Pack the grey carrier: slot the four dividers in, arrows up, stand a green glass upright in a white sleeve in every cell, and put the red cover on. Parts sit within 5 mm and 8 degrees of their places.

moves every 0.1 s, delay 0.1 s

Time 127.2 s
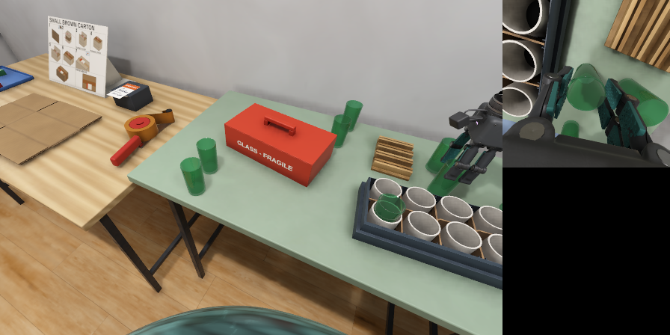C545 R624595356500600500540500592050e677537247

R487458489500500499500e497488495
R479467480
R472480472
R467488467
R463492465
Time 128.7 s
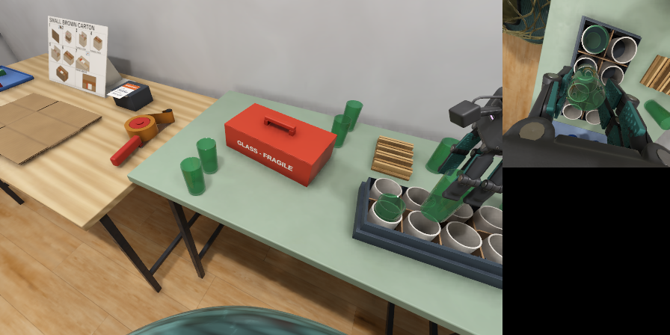C545 R590573322500600500540500592050e675527238

hold
hold
R499512499
R499525499
R500530500
R500529500e505514503
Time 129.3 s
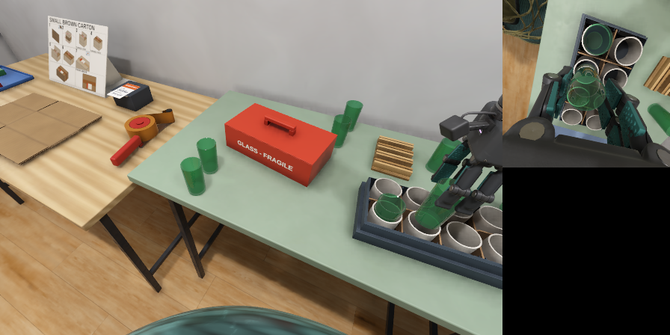C545 R589582322500600500540500592050e676530239

R499529500
R500529501
R500525500
R499520500
R499512500
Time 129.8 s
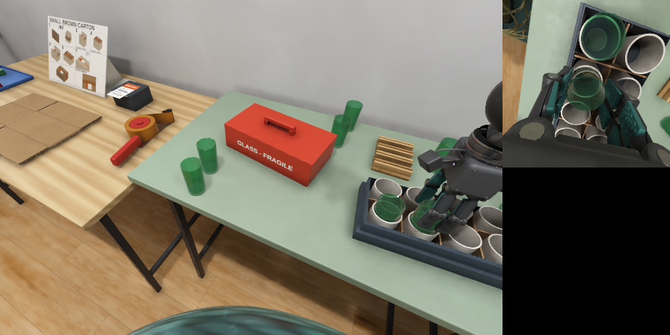C544 R589597322500600500540500592050e677535241

R499506500
hold
hold
R500500500500500500510
R500500500500500500506
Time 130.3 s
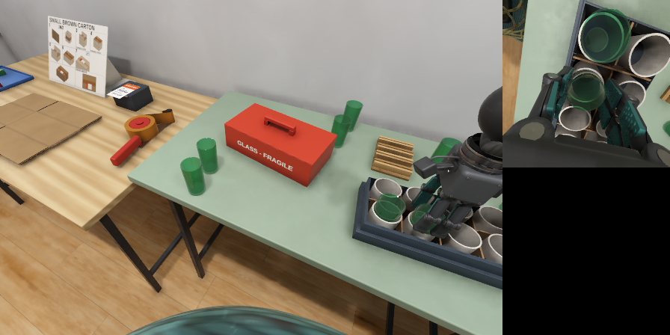C545 R589599322500600500540500592053e678536241

hold
hold
R499497500
R499483500
R501468500
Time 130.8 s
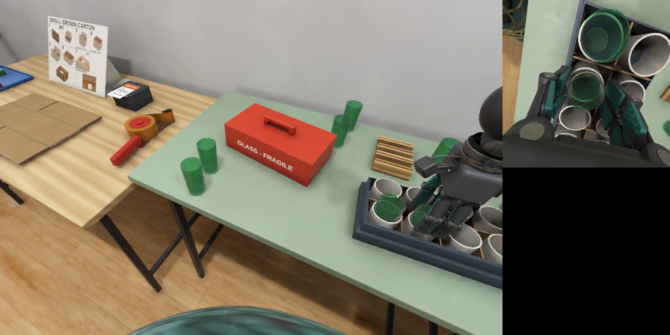C545 R589596322500600500540500592056e677534240

R508462502e500495491
R519465505
R532479509
R542491511
R548500513
